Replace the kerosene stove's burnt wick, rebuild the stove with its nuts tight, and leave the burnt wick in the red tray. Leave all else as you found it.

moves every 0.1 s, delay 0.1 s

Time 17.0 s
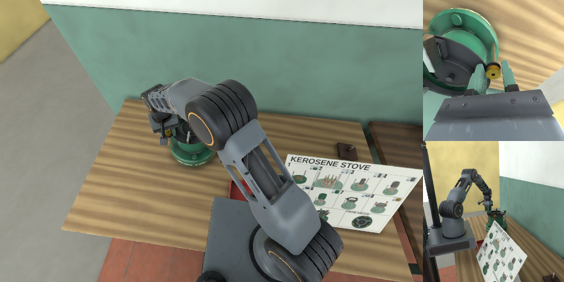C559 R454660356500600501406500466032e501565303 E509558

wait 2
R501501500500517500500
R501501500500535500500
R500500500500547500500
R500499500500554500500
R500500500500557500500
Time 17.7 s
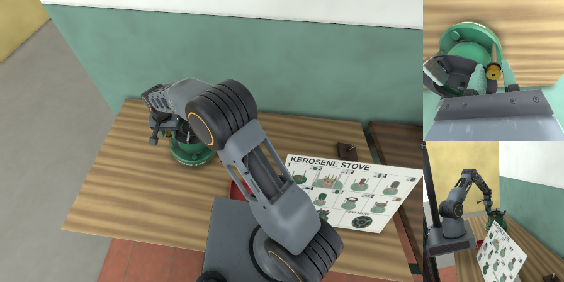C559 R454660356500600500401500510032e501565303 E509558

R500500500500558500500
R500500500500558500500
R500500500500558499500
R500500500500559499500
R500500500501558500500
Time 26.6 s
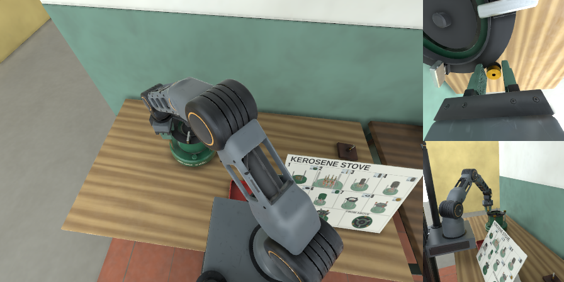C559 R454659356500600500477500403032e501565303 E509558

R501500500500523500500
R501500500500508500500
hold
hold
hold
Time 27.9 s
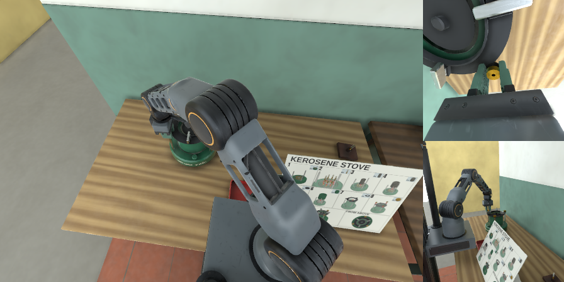C559 R454659356500600500502500400023e501565303 E509558

R500500500499442500500
R500500500499442500500
R500500500499442500500
R500500500499442500500
R500500500499442500500
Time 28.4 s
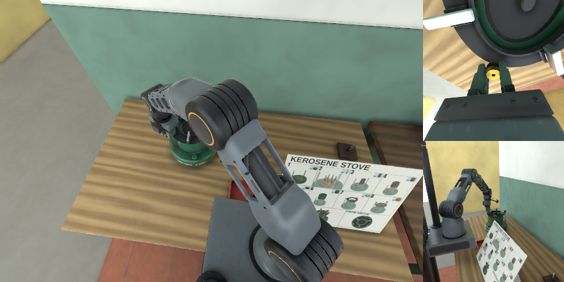C559 R454659356500600501590501457023e501565303 E509558

R500500500499441499500
R500500500499441499500
R500500500499442500500
R500500500499442500500
R500500500499442500500
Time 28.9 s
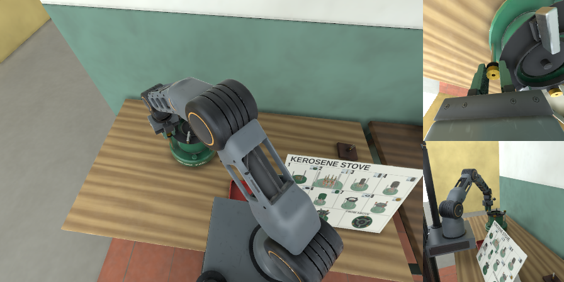C559 R454659356500600500572500570023e501565303 E509558

R501500500499442500500
R501500500500442500500
R501500500500442500500
R500500500499441500500
R500500500499441500500
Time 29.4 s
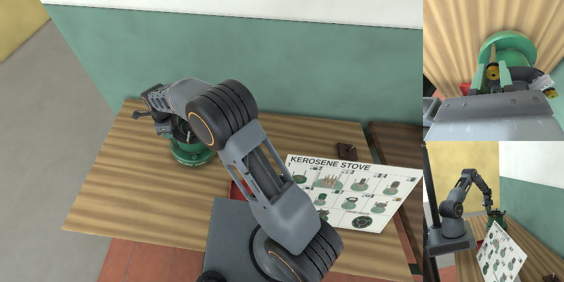C559 R454659356500600500480500598023e501565303 E509558

R500500500499442500500
R500500500499442500500
R500500500499442500500
R500500500499443500500
R500500500500450500500
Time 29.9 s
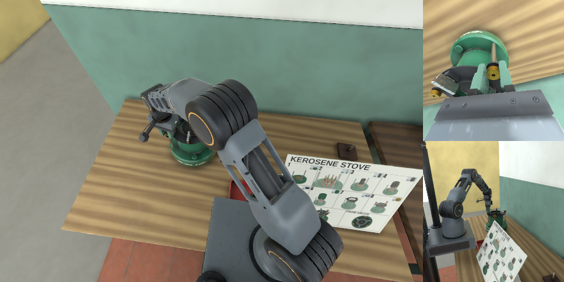C559 R454659356500600500403500525023e501565303 E509558

R500500500500459500510
R500500500500476500509
hold
hold
hold
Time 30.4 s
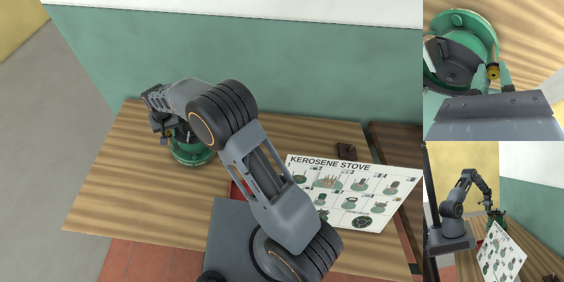C559 R454659356500600500406500466032e501565302 E509558

hold
hold
hold
R500500500500517500500
R500500500500535500500
R500500500500547500500
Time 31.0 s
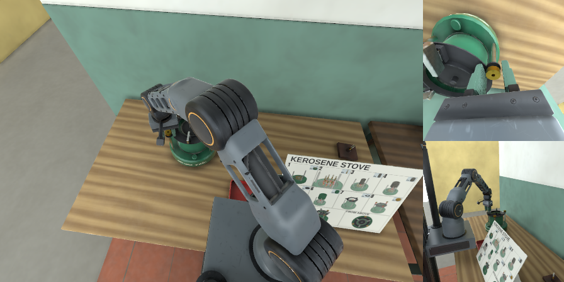C559 R454659356500600500401500483032e501565303 E509558

R501500500500554499500
R501500500500557499500
R500500500500558500500
R500499500501558500500
R500499500501558500500
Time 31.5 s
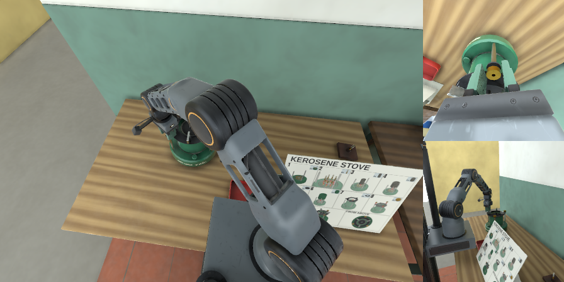C559 R454659356500600500436500577032e501565303 E509558

R500500500500559500500
R500500500500558500500
R500500500500558500500
R500500500500558500500
R500500500500558500500
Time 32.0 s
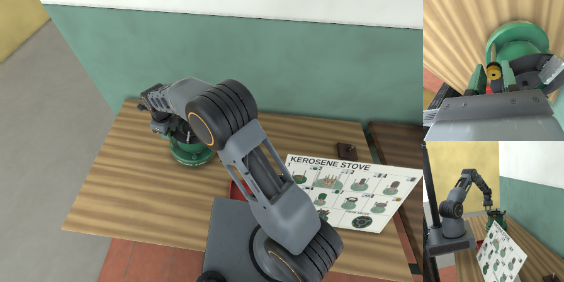C559 R454659356500600500541500591032e501565303 E509558

R500500500501558500500
R500500500501558499500
R500500500500559500500
R501500500500558500500
R501500500500558500500
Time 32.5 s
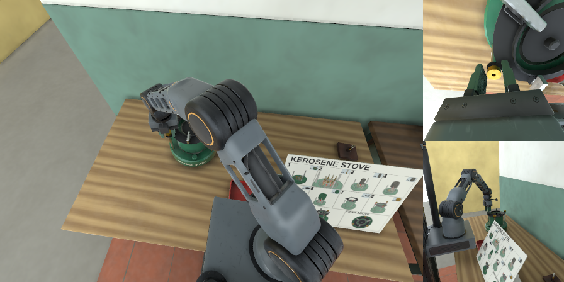C559 R454659356500600500600500504032e501565303 E509558

R500500500501558500500
R500500500501558500500
R500499500500558500500
R500499500500558500500
R500500500500558500500
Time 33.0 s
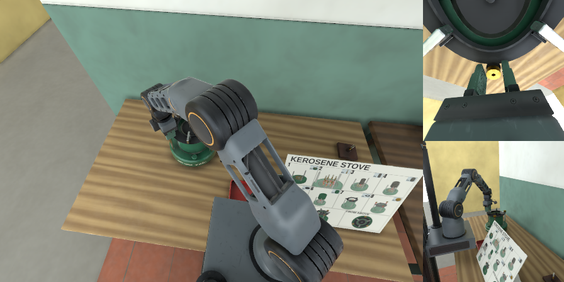C559 R454659356500600500538500408032e501565303 E509558

R500500500501557500500
R500500500501551500500
R500500500500541500468
R500500500500523500500
hold
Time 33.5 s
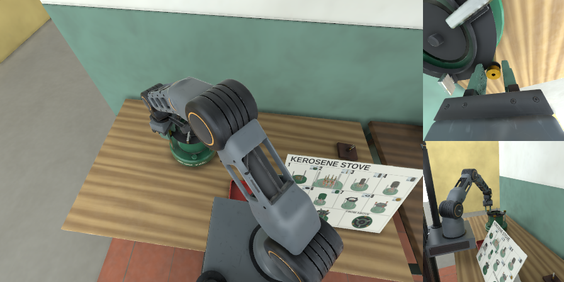C559 R454659356500600500458500409029e501565303 E509558

R500500499500501500500
hold
hold
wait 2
R501500500500483500500
R501500500500465500500
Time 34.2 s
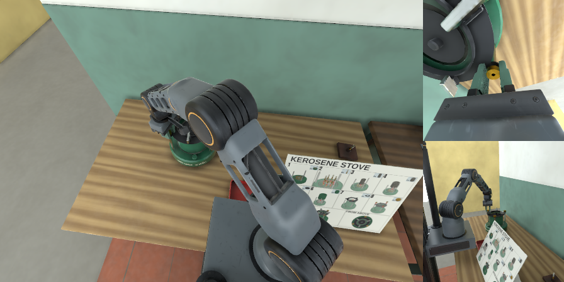C559 R454659356500600500461500408023e501565303 E509558

R501500500500453500500
R500500500499446500500
R500500500499442500500
R500500500499441500500
R500500500499442500500
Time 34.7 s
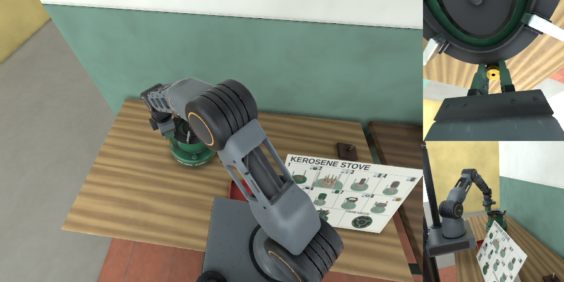C559 R454659356500600500554500416023e501565303 E509558

R500500500499442500500
R500500500499442500500
R500500500499442500500
R500500500499442500500
R500500500499442499500
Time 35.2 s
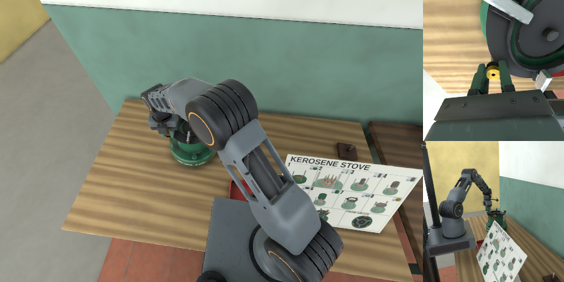C559 R454659356499600500598500521023e501565303 E509558

R500500500499441499500
R500500500499441500500
R500500500500442500500
R500500500500442500500
R500500500499442500500
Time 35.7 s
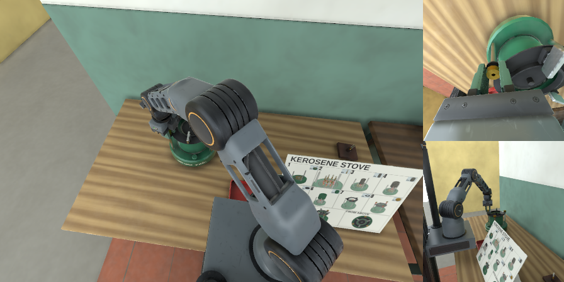C559 R454659356500600501534500594023e501565302 E509558

R500500500499442500500
R500500500499442500500
R500500500499442500500
R500500500499442500500
R500500500499441500500
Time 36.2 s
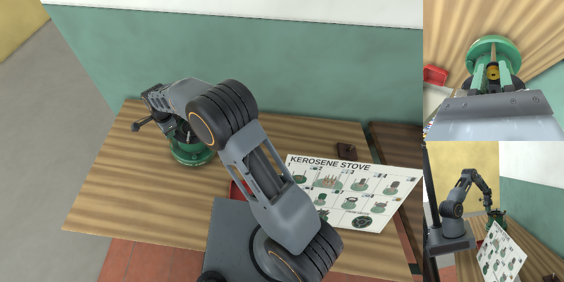C559 R454659356500600501431499573023e501565303 E509558

R500500500499442499500
R500500500499443499500
R500500500499450500500
R500500500500459500510
R500500500500476500509
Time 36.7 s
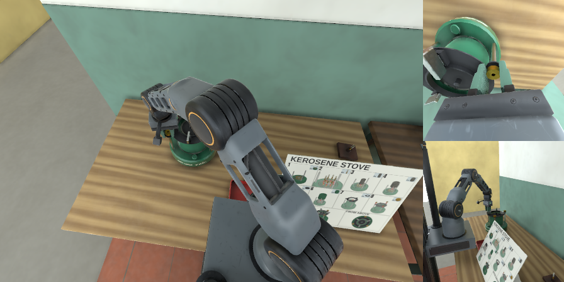C559 R454659356500600500402500479023e501565303 E509558

hold
hold
hold
hold
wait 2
R500500500500515500500
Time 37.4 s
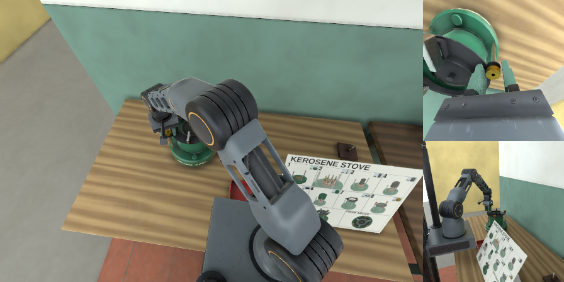C559 R454659356500600500406500466032e501565303 E509558

R500500500500532500500
R500500499500544500500
R501499499500551499500
R500499500500554499500
R500500501501554500500
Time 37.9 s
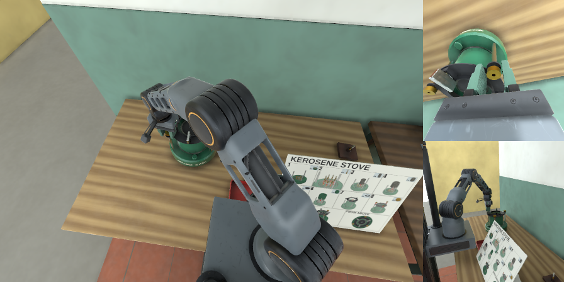C559 R454659356500600500407500537032e501565303 E509558

R500500500501554500500
R500500500500554500500
R500500500500554500500
R501500500500555500500
R500500500500555500500
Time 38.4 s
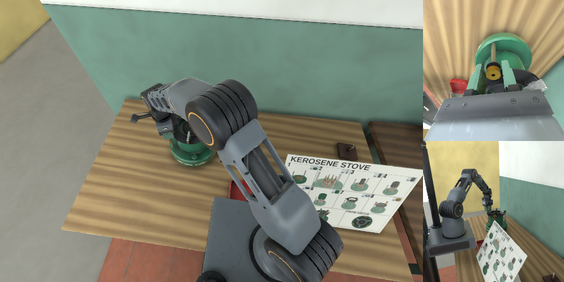C559 R454659356500600500484500599032e501565303 E509558

R500500500501554500500
R500500500501554500500
R500499500500554500500
R500500500500554500500
R500500500500554500500
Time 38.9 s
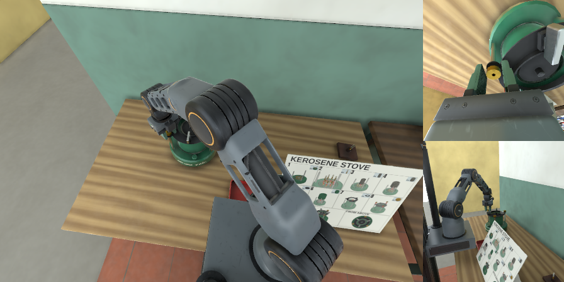C559 R454659356500600500577500564032e501565303 E509558

R500500499500554500500
R501500500500554500500
R501500500500554500500
R500500500500554500500
R500500500500554500500
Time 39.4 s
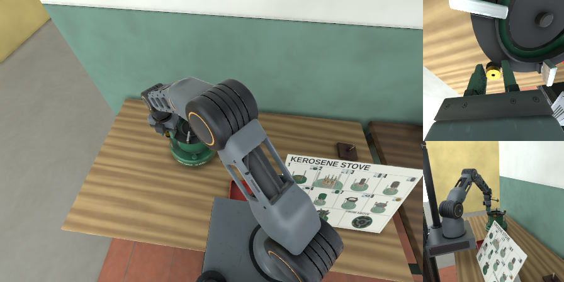C559 R454659356500600500594500466032e501565303 E509558

R500500500501553499500
R500500500501547499500
R500500500500538500468
R500500500500522501500
hold
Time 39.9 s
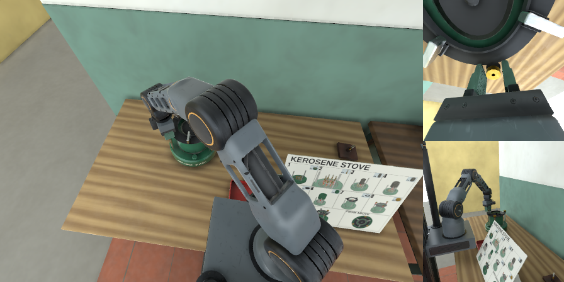C559 R454659356500600500536500407032e501565303 E509558

hold
hold
hold
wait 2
R500499500500485500500
R500499500500468500500
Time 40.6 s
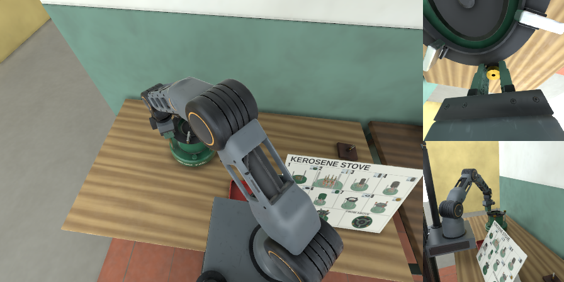C559 R454659356500600500537500407023e501565303 E509558

R500499500500456500500
R500499500500449500500
R500499500500446500500
R500499500499446500500
R500499500499446500500
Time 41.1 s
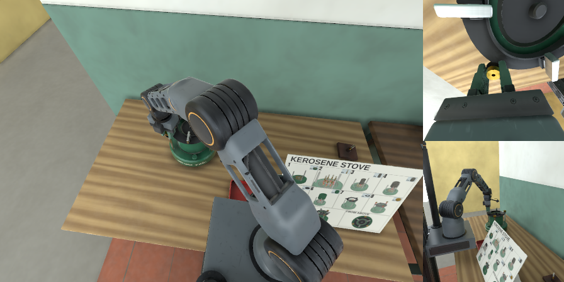C559 R454659356500600500596500472023e501565302 E509558

R500499500500446500500
R500499500500446500500
R500499500499445500500
R500499500499445500500
R500499500499446500500
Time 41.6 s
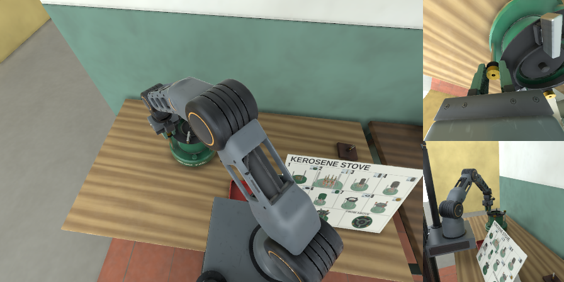C559 R454659356500600500565500576023e501565303 E509558

R500499500499446500500
R500499500499446500500
R500499500499445500500
R500498500499445500500
R500498500499446500500
